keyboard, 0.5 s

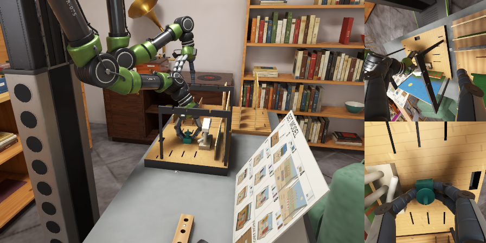R 24 488 1041, -2 100 0, -98 -2 22, 29, tips 0 -23 145, 12 23 147, -12 23 146. L 16 280 1249, -12 83 -55, 51 53 68, 126, tips 0 75 146, 12 -74 147, -12 -75 147. Base. Camera 529, 0 38 93, 100 0 0

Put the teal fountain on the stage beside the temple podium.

R> a1 f12 x14
